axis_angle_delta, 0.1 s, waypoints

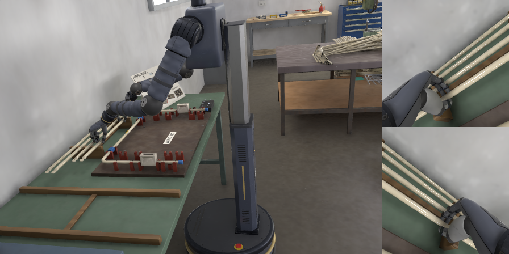R 622 -138 874, 9 0 -100, 100 2 9, 10, tips 15 32 124, 24 56 126, 6 57 125, -10 40 62, -21 40 56. L 615 161 874, 8 0 -100, -100 -3 -8, 10, tips 15 -33 124, 24 -58 125, 6 -59 125, -10 -40 62, -21 -39 56. Base. Camera -301 1628 1562, 25 -89 -37, -97 -23 -11

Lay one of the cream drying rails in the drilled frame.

right position: 0.0 0.0 0.8; rotation: -0.69 -0.35 -0.63 0.4; gripper: 0.0; thumb: 0.1 1.3 -0.4; index: -0.1 -0.8 -0.2; middle: 0.0 -0.4 -0.3; ring: 0.0 0.0 -0.2; little: 0.0 0.0 -0.1
left position: 0.0 0.0 0.8; rotation: 0.08 -0.79 -0.61 0.6; gripper: 0.0; thumb: 0.1 -1.0 -0.3; index: -0.1 0.6 -0.2; middle: 0.0 0.4 -0.2; ring: 0.0 0.0 -0.2; little: 0.1 -0.1 -0.2
base: 0.0 0.0 0.0
